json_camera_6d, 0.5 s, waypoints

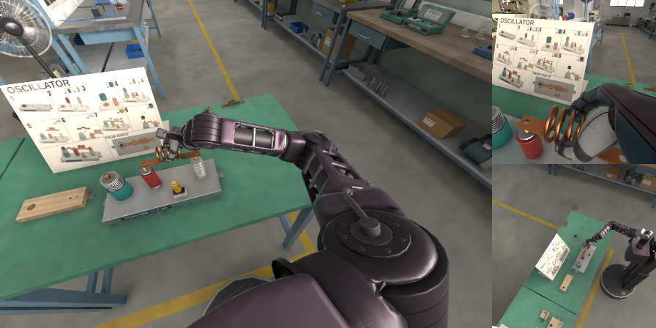R -221 -34 523, -59 62 52, -28 -76 59, 35, tips 13 15 104, 20 63 105, 5 62 106, -8 36 47, -18 35 43. Base. Head -32 52. Camera 1402, 0 -61 -79
{"arm": {"position": [-0.221, -0.034, 0.523], "rotation": [-0.756, -0.199, -0.623, -0.285, -0.758, 0.587], "gripper": 0.035, "thumb": [0.013, 0.015, 0.104], "index": [0.020, 0.063, 0.105], "middle": [0.005, 0.062, 0.106], "ring": [-0.008, 0.036, 0.047], "little": [-0.018, 0.035, 0.043]}, "base": [0.000, 0.000, 0.000], "head": [-0.560, 0.907]}

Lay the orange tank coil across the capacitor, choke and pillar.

{"arm": {"position": [-0.227, -0.032, 0.524], "rotation": [-0.778, -0.182, -0.601, -0.281, -0.755, 0.592], "gripper": 0.020, "thumb": [0.016, 0.039, 0.098], "index": [0.018, 0.050, 0.103], "middle": [0.005, 0.049, 0.101], "ring": [-0.008, 0.036, 0.046], "little": [-0.018, 0.035, 0.043]}, "base": [0.000, 0.000, 0.000], "head": [-0.560, 0.907]}
